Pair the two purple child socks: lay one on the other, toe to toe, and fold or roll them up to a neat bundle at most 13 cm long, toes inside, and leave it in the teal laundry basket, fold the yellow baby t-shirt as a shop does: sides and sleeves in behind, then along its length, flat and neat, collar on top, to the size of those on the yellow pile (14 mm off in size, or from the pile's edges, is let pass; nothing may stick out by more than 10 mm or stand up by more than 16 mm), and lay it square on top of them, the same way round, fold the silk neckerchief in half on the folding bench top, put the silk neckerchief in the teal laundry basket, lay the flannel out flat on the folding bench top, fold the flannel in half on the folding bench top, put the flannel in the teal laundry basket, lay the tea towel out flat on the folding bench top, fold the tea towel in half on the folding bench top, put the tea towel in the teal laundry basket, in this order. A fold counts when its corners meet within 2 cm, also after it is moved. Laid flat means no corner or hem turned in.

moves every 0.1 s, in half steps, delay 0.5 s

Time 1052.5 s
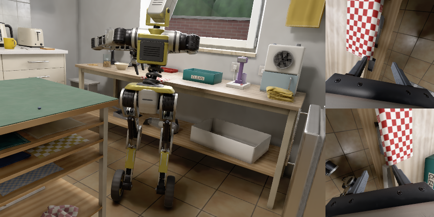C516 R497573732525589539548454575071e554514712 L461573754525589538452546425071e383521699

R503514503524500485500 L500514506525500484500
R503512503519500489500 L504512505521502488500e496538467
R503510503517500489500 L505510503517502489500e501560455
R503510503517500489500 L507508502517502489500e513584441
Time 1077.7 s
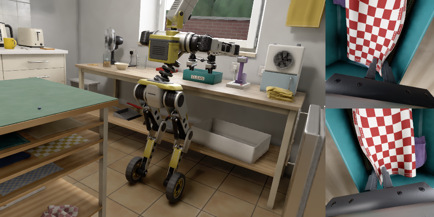C516 R607575763507599510553487584018e626511690 L570575786507599511447512416017e495521773

R499490498498500501503 L499490498497500503500
R497488497497500503500 L499488498
R499486498497500503500 L499486498496500501500
R499484498497500503500 L499484498496500501500
R499484498 L499484498497500503500
R500484500497500503500 L499484498497500503500
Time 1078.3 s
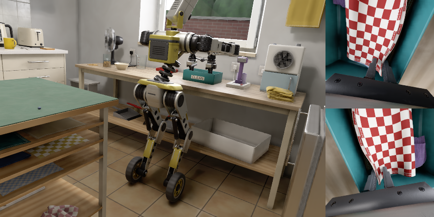C516 R607574763507599510553488584019e626510690 L570574786506599510447512416020e495520773

R500482500 L500482500
R498482501496500501500 L501482502498500501500
R500482500 L500480500497500503500
R500480500498500501504e500484500 L500480500497500503504
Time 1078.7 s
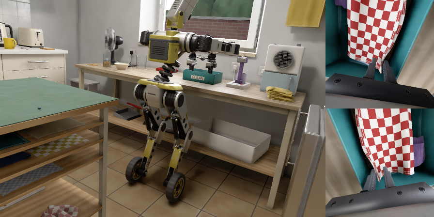C516 R606570762504600507553491584021e626509690 L570570785504600507447508416020e496518774

R500476500498500501500 L501476502
R501472502498500501510 L501472502498500501510
R501468502 L501468502
R503466503498500501511 L503466503498500501511
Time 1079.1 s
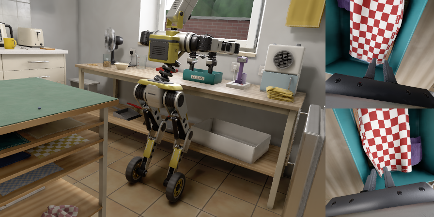C516 R606567762503600505553494584021e625507691 L570566785503600505447506416020e497516774

R501466504 L503466503
R501470504498500501504 L503470503499500498504
R503476503 L500476503
R501484502 L500486503
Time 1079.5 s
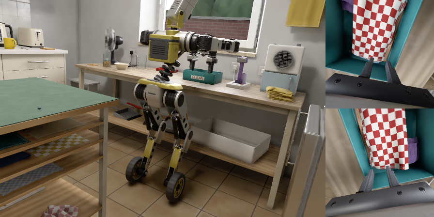C516 R606562763502600504554495584035e625504691 L570562786502600504447504415034e498513774

L501494502
R500498500
hold
hold
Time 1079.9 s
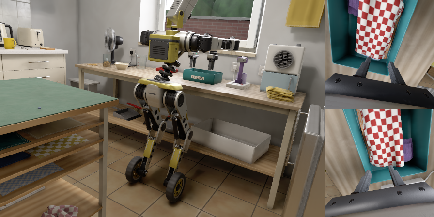C516 R607555763502600503554497584050e624501692 L571555786502600503447504415049e499510774

R494500490500500500492 L492500488501500502492
R485502476502500499479 L486500475501500502479
R476500465 L482500463502500499500
R472500461502500499487 L478500456502500499487
R472500458503500497500 L475500455502500499500
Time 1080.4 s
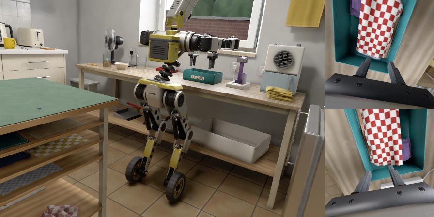C516 R607553763502600503554497584050e624501692 L571553787502600503447504415049e499509774

R474500460503500497494 L477500457502500499494
R478500468 L483500467502500499500
R485500479 L489500478
R494502490 L495500488
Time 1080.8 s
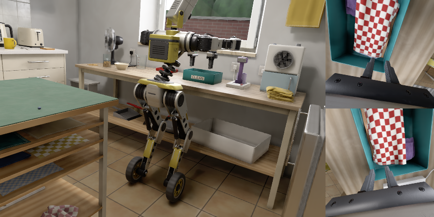C516 R603553758502600504554495584017e627501688 L568553781503600504447505416016e494511775

hold
hold
hold
R507500515498498501500
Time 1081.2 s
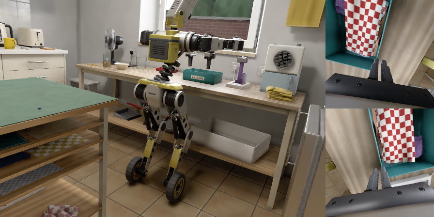C516 R598553750504600506553493584010e630501684 L563553773504600506447507416009e491512776

R515502530497494503500
R522504544493490504500
R527506553493488504500
R531506561493488504500
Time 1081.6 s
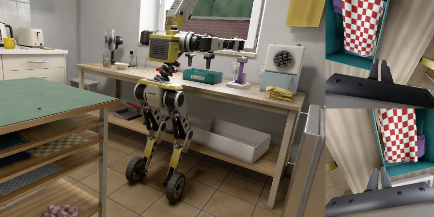C516 R597553750504600506553493584010e630501683 L563553772504600506447507416009e490512776

R532506562493488504500
R529506559494488505500
R526506552494490505500
R521504540495492504500
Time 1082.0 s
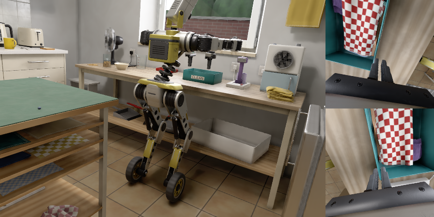C516 R602554758501600501548498588010e626502690 L563553772504600506447507416009e491512776

R514502525498494501500
R508500512
hold
R501500502500500500500
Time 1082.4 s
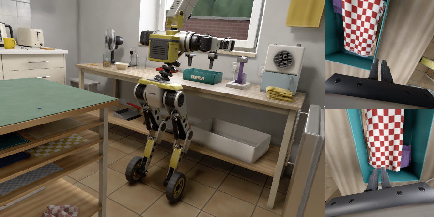C516 R609555772496600495540506592010e615503701 L563553772504600506447507416009e491512776

hold
hold
R492498488502504499500
R486496475503508497500
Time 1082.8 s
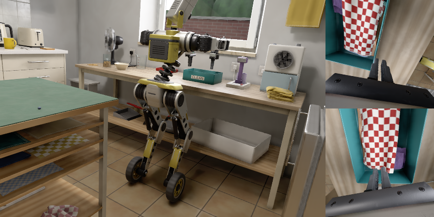C516 R610556774496600495538507592010e610503705 L563553772504600506447507416009e491512776

R483494462505510496500 L499500498
R481494456506512495500
R477494451506512495500 L499502498
R476494450507512496500 L500502497
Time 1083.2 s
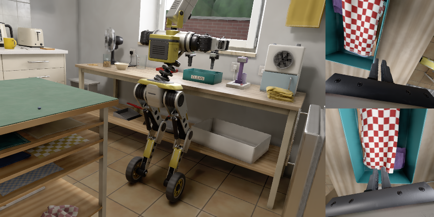C516 R610556773496600495539506592010e612503704 L563553772504600506447507416009e490512776

R474496451507510496500 L499502496
R476496453506510498500
R478496458506508498500 L497502497
R480498464505504496500 L497502497
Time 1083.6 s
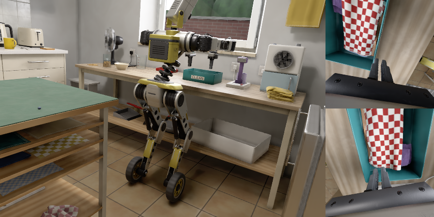C516 R605554764500600499546501589010e622503694 L563553771504600506447507416009e490512776

R481506471503502497500 L496506495502500499500
R484514475503500497500 L495514494
R486522478504500499500 L494522492503500497500
R488530479504500499500 L495526491506500498500
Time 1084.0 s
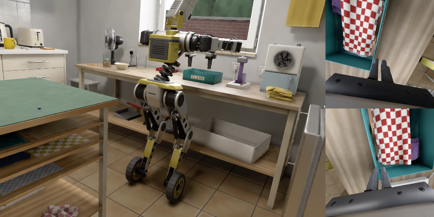C516 R600553754503600505553494585010e629504686 L562554771504600506447507416009e490512776

R490534485503500497500 L495530491506500498500
R494534490503500497500 L496532493505500496500
R497534497503500497500 L499534498505500496500
R500534500503500497500 L501534502503500497500
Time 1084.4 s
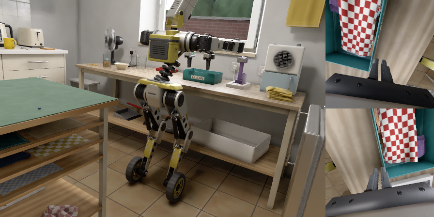C516 R597556748505600508553490584010e631505682 L561556769505600507447508416009e488514776

R501536502505500496500e500512500 L503534503504500499500
R503534503506500498500e500510500 L501534504506500498500
R504526505504500499500e502510496 L501528502
R501518502 L501518502503500497500
